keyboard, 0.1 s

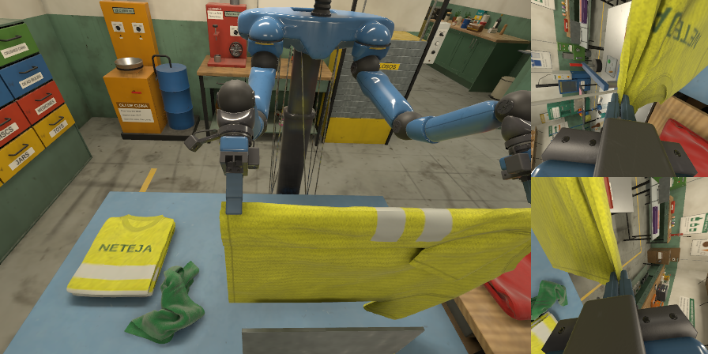R -42 339 309, 4 58 -81, 3 -81 -58, 6. L 570 341 330, 3 58 -81, -3 81 58, 6. Base. Camera 1690, 3 65 76, 100 -5 0

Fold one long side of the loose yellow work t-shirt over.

R> s4 z2 L> s4 B -4 0 0.0
